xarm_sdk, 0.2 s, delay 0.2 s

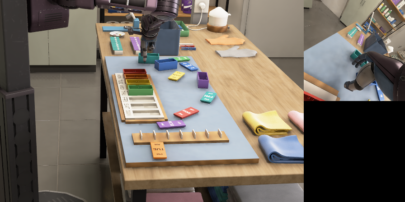R 473 -58 90, 0 0 -100, 57 82 0, 50, tips 13 8 104, 20 70 105, 6 70 105, -8 34 54, -18 33 50. Base. Camera -761 -1602 773, 58 70 -41, 78 -62 5
arm.set_servo_cartesian([473.1, -57.7, 89.7, -179.8, -0.1, 145.1])
arm.set_gripper_position(527)
arm.move_thumb(12.6, 7.8, 104.4)
arm.move_index(20.2, 70.4, 105.3)
arm.move_middle(5.5, 70.3, 104.9)
arm.move_ring(-8.2, 34.3, 54.1)
arm.move_little(-18.1, 33.0, 49.6)
base.move(0.0, 0.0, 0.0)

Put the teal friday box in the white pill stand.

arm.set_servo_cartesian([552.0, 12.1, 88.2, -180.0, 0.2, 142.0])
arm.set_gripper_position(528)
arm.move_thumb(12.7, 7.6, 104.4)
arm.move_index(20.2, 70.6, 105.3)
arm.move_middle(5.5, 70.2, 105.0)
arm.move_ring(-8.2, 34.2, 55.4)
arm.move_little(-17.8, 33.1, 49.9)
base.move(0.0, 0.1, 0.0)
